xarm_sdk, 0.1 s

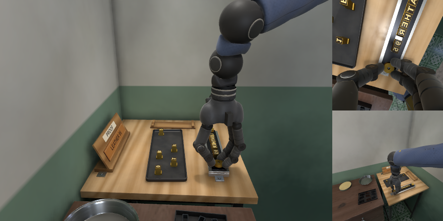R 748 -184 46, 0 1 -100, -67 -74 -1, 13, tips 0 -19 176, 15 15 177, -15 17 178. Base. Camera 529 341 406, 56 -75 -36, -80 -60 -1
arm.set_servo_cartesian([747.9, -183.7, 45.9, -179.6, 0.1, -42.4])
arm.set_gripper_position(72)
arm.move_thumb(0.0, -18.9, 176.2)
arm.move_index(15.2, 15.3, 177.4)
arm.move_middle(-15.2, 17.5, 178.3)
base.move(0.0, 0.0, 0.0)

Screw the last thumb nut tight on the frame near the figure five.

arm.set_servo_cartesian([748.1, -184.3, 46.3, -179.9, 0.6, -67.4])
arm.set_gripper_position(0)
arm.move_thumb(0.0, -10.5, 173.6)
arm.move_index(15.2, 8.7, 175.0)
arm.move_middle(-15.2, 8.1, 175.5)
